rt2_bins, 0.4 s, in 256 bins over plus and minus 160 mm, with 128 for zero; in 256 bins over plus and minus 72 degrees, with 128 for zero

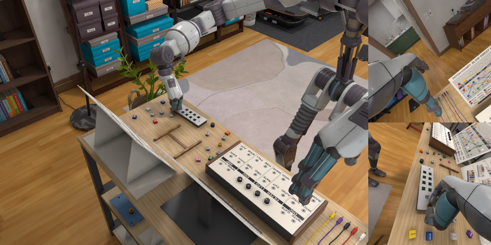R 634 -359 23, -4 -19 -98, 16 97 -19, 4, tips 23 39 133, 27 71 136, 8 54 92. L 771 488 483, 0 0 -100, -100 0 0, 119, tips 22 14 152, 30 -130 154, 6 -130 154. Base. Camera 1186 668 936, -38 -65 -66, -86 52 -1

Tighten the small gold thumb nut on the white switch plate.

0 127 127 128 128 128 78 255 128 133 126 128 127 126 129 127 125 128 128 128 128 128 128 0 128 128 128 128 128 128 128 128 128 128 128 128
